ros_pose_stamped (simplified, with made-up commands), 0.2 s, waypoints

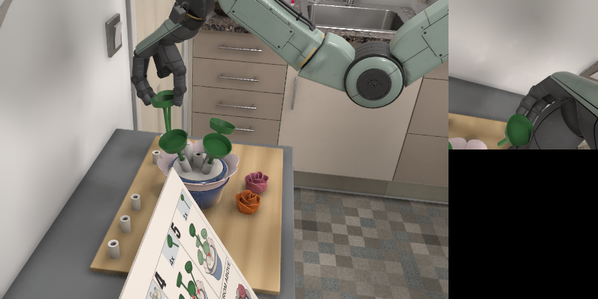R 751 71 197, -16 11 -98, 97 -14 -18, 48, tips 19 22 148, 31 88 150, 8 89 150, -13 51 67. Camera 359 838 603, 27 -81 -52, -94 -34 5
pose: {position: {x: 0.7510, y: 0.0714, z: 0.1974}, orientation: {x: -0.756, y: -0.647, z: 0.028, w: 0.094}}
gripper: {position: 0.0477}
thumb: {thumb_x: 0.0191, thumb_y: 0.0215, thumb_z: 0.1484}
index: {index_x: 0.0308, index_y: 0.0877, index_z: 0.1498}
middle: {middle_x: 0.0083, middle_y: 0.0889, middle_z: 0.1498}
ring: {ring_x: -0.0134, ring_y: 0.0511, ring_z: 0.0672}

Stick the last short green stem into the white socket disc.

pose: {position: {x: 0.7234, y: 0.0797, z: 0.2108}, orientation: {x: -0.773, y: -0.615, z: 0.049, w: 0.148}}
gripper: {position: 0.0327}
thumb: {thumb_x: 0.0200, thumb_y: 0.0334, thumb_z: 0.1466}
index: {index_x: 0.0306, index_y: 0.0811, index_z: 0.1488}
middle: {middle_x: 0.0080, middle_y: 0.0842, middle_z: 0.1484}
ring: {ring_x: -0.0134, ring_y: 0.0511, ring_z: 0.0671}
